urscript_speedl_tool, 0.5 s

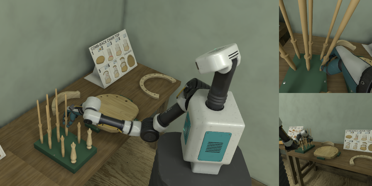R -256 1121 1168, -32 92 -21, -61 -4 79, 9, tips 15 32 125, 24 57 126, 6 56 126, -10 40 66, -22 39 60. Base. Camera 1244, 7 60 80, 99 -12 0

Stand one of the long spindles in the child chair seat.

speedl(in_tool([0.018, 0.001, -0.044, 0.00, 0.00, 0.00]), a=5)
rq_move(255)
set_thumb([0.002, 0.029, -0.008])
set_index([-0.003, -0.019, -0.005])
set_middle([0.000, -0.002, -0.006])
set_ring([0.000, 0.000, -0.007])
set_little([0.001, 0.002, -0.007])
set_base([0.000, 0.000, 0.000])
